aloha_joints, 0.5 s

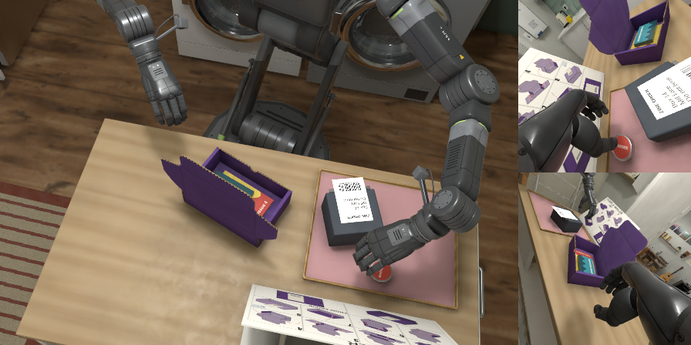R joints 36 44 -42 123 60 -59 0, 411 -77 962, 14 22 -97, 53 81 26, 30, tips 15 24 124, 21 69 125, 4 69 125, -12 70 122, -28 72 109. L joints 42 63 -31 68 98 -72 -60, 494 480 923, 3 1 -100, -66 75 -1, 47, tips 15 -16 125, 21 -76 125, 4 -78 125, -13 -78 122, -29 -80 110. Torso joints 332. Base. Camera 985 388 1988, -45 -18 -87, -46 89 5
[0.736, 1.100, -0.550, 1.181, 1.707, -1.251, -1.046, 0.48, 0.015, -0.016, 0.125, 0.021, -0.076, 0.125, 0.004, -0.078, 0.125, -0.013, -0.078, 0.122, -0.029, -0.080, 0.110, 0.636, 0.773, -0.730, 2.145, 1.052, -1.031, 0.000, 0.31, 0.015, 0.024, 0.124, 0.021, 0.069, 0.125, 0.004, 0.069, 0.125, -0.012, 0.070, 0.122, -0.028, 0.072, 0.109, 0.332, 0.000, 0.000, 0.000]

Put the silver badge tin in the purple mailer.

[0.723, 1.088, -0.534, 1.068, 1.714, -1.238, -1.122, 0.79, 0.015, -0.002, 0.125, 0.021, -0.092, 0.125, 0.004, -0.092, 0.125, -0.013, -0.093, 0.122, -0.028, -0.093, 0.108, 0.635, 0.773, -0.731, 2.145, 1.051, -1.031, 0.000, 0.31, 0.015, 0.025, 0.124, 0.021, 0.069, 0.125, 0.004, 0.069, 0.125, -0.012, 0.070, 0.122, -0.028, 0.072, 0.109, 0.332, 0.000, 0.000, 0.000]
